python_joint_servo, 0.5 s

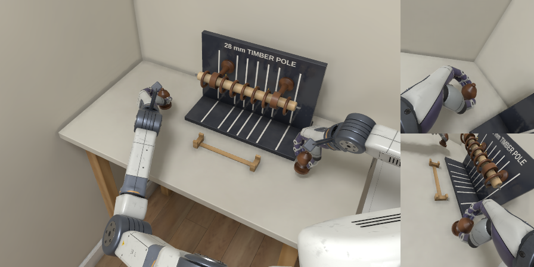R joints 98 11 -98 85 76 -52 42, 582 119 93, -2 5 -100, 76 65 2, 35, tips 15 22 124, 24 72 126, 6 72 125, -10 43 56, -22 42 50. L joints 27 46 4 76 22 -41 90, 690 616 89, 87 -21 -45, -24 -97 -2, 34, tips 15 -23 124, 24 -71 125, 6 -72 125, -10 -43 56, -22 -42 51. Torso joints 633. Base. Camera -138 130 866, 65 28 -71, 38 -93 -2
right.servo_j([1.702, 0.188, -1.711, 1.481, 1.321, -0.904, 0.734])
right.gripper.move(0.035)
right.move_thumb(0.015, 0.022, 0.124)
right.move_index(0.024, 0.072, 0.126)
right.move_middle(0.006, 0.072, 0.125)
right.move_ring(-0.010, 0.043, 0.056)
right.move_little(-0.022, 0.042, 0.050)
left.servo_j([0.466, 0.803, 0.073, 1.320, 0.385, -0.720, 1.569])
left.gripper.move(0.034)
left.move_thumb(0.015, -0.023, 0.124)
left.move_index(0.024, -0.071, 0.125)
left.move_middle(0.006, -0.072, 0.125)
left.move_ring(-0.010, -0.043, 0.056)
left.move_little(-0.022, -0.042, 0.051)
torso.move(0.633)
base.move(0.000, 0.000, 0.000)

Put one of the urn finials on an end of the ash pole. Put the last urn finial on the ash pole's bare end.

right.servo_j([1.581, 0.364, -1.588, 1.572, 1.309, -0.709, 1.070])
right.gripper.move(0.020)
right.move_thumb(0.017, 0.042, 0.120)
right.move_index(0.023, 0.061, 0.123)
right.move_middle(0.006, 0.063, 0.123)
right.move_little(-0.021, 0.041, 0.051)
left.servo_j([0.632, 0.821, 0.127, 1.209, 0.771, -1.031, 1.600])
left.gripper.move(0.019)
left.move_thumb(0.017, -0.041, 0.119)
left.move_index(0.023, -0.062, 0.123)
left.move_middle(0.006, -0.061, 0.122)
left.move_little(-0.021, -0.042, 0.051)
torso.move(0.637)
